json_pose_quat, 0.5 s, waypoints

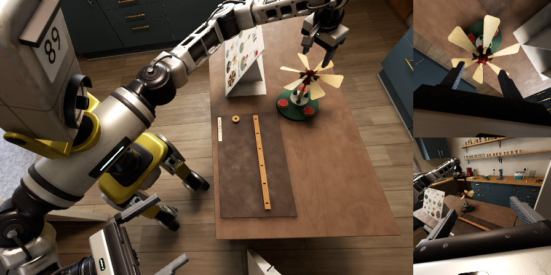R 333 -23 412, 32 94 -7, 94 -31 14, 110. L 341 629 287, 6 13 -99, -94 33 -1, 70. Base. Camera 440 45 793, -37 27 -89, 78 61 -14
{"right": {"position": [0.333, -0.023, 0.412], "rotation": [0.355, -0.562, -0.468, -0.582], "gripper": 0.110}, "left": {"position": [0.341, 0.629, 0.287], "rotation": [0.061, -0.577, 0.814, 0.038], "gripper": 0.070}, "base": [0.000, 0.000, 0.000]}

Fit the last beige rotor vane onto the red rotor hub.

{"right": {"position": [0.332, -0.022, 0.412]}, "left": {"position": [0.315, 0.526, 0.308], "rotation": [0.110, -0.572, 0.812, 0.034], "gripper": 0.110}}
